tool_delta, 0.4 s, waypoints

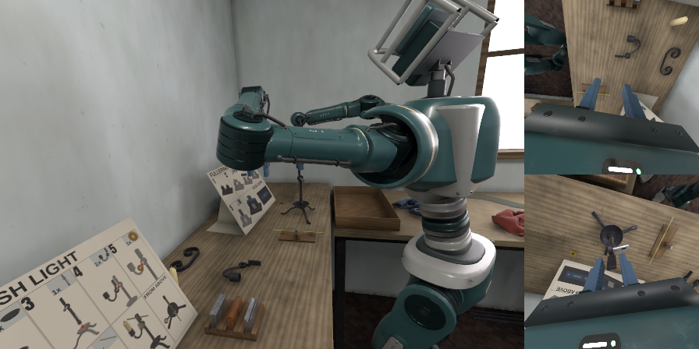R 153 257 1095, 1 100 1, 19 0 -98, 28. L -23 175 709, 0 100 0, -94 0 35, 40. Base. Camera 498, -2 25 97, 100 7 0

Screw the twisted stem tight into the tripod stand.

R501497500500499492472 L500500500 B500500500
